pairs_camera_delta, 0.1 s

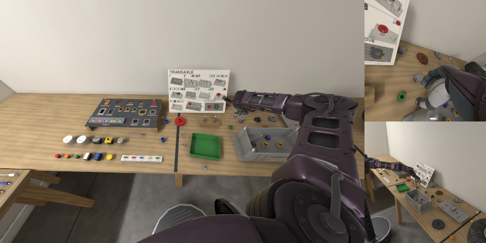R 326 -39 719, 0 64 77, 77 -49 41, 28, tips 12 19 105, 20 60 106, 5 60 105, -8 34 56, -18 33 50. Base. Head -20 50. Camera 671, 0 -64 -77

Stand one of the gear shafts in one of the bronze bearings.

position x=-50 y=-15 z=+15 rotation rx=+0.0 ry=-5.8 rz=-6.8 thumb thumb_x=+0 thumb_y=+0 thumb_z=+0 index index_x=+0 index_y=+0 index_z=+0 middle middle_x=+0 middle_y=+0 middle_z=+0 ring ring_x=+0 ring_y=+0 ring_z=-1 little little_x=+0 little_y=+0 little_z=+0 | base forward=+0 left=+0 turn_left=+0.0
